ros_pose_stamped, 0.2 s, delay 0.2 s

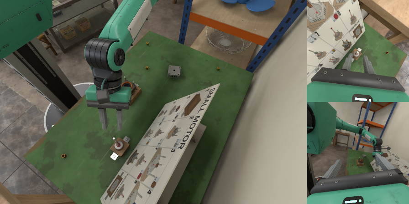R 323 -310 329, 14 99 -7, 90 -10 42, 110. L 594 -92 164, 24 -46 -85, -88 -48 1, 34. Base. Camera 795 -177 617, -27 42 -87, 84 54 0
right_pose: {position: {x: 0.3233, y: -0.3099, z: 0.3289}, orientation: {x: -0.437, y: -0.586, z: -0.600, w: 0.325}}
right_gripper: {position: 0.1100}
left_pose: {position: {x: 0.5944, y: -0.0917, z: 0.1642}, orientation: {x: 0.829, y: -0.490, z: 0.229, w: 0.144}}
left_gripper: {position: 0.0339}
base: {forward: 0.0000, left: 0.0000, turn_left: 0.000}

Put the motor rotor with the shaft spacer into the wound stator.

right_pose: {position: {x: 0.3232, y: -0.3092, z: 0.3292}, orientation: {x: -0.438, y: -0.586, z: -0.600, w: 0.325}}
left_pose: {position: {x: 0.6079, y: -0.1167, z: 0.1341}, orientation: {x: 0.837, y: -0.480, z: 0.227, w: 0.132}}
base: {forward: -0.0002, left: 0.0000, turn_left: 0.000}
